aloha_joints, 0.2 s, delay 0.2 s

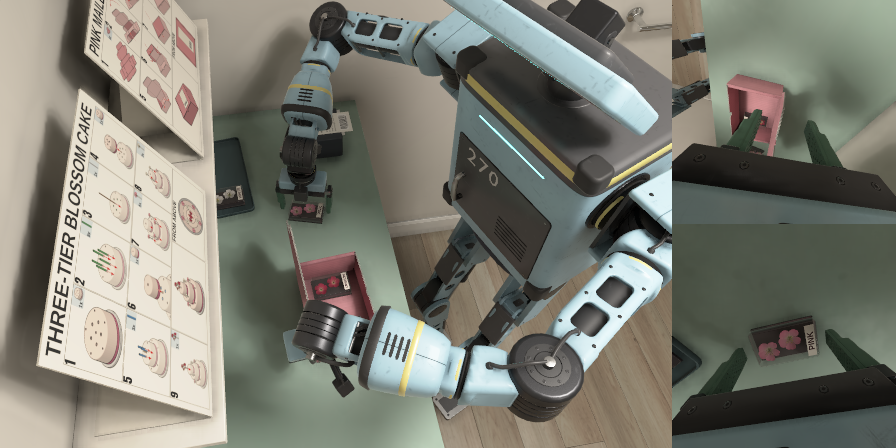R joints 72 68 -96 112 70 -67 -4, 338 -358 33, -1 1 -100, -79 61 2, 110. L joints 98 20 -93 70 105 -80 -57, 531 69 233, -7 -24 -97, 96 -27 -1, 60. Torso joints 519. Base. Camera 687 412 1184, -28 -49 -83, -87 50 0
[1.715, 0.342, -1.632, 1.215, 1.830, -1.390, -0.997, 0.55, 1.250, 1.195, -1.680, 1.962, 1.216, -1.163, -0.070, 1.00, 0.519, 0.000, 0.000, 0.000]

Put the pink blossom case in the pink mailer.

[1.715, 0.342, -1.632, 1.215, 1.830, -1.390, -0.998, 0.55, 1.236, 1.186, -1.684, 1.948, 1.205, -1.147, -0.069, 1.00, 0.519, 0.000, 0.000, 0.000]
